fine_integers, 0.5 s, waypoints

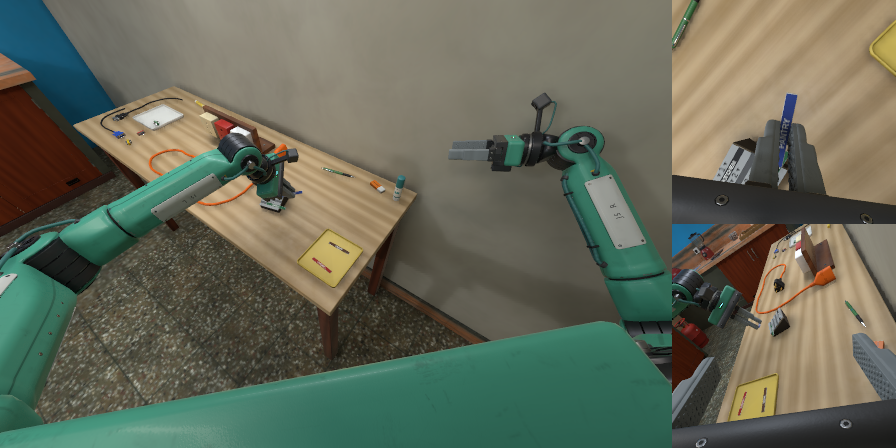R 578 -370 275, 51 82 -25, 74 -57 -36, 110. L 670 33 113, 28 -40 -87, -92 14 -36, 8. Camera 130 -14 620, 62 -10 -78, -16 -99 0
57835,-37037,27520,-19087,-6258,-11821,11000,67012,3293,11272,18797,-23470,7826,818

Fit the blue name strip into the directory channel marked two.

57821,-37026,27521,-19091,-6269,-11829,11000,73999,13856,8881,14467,-25497,8314,742
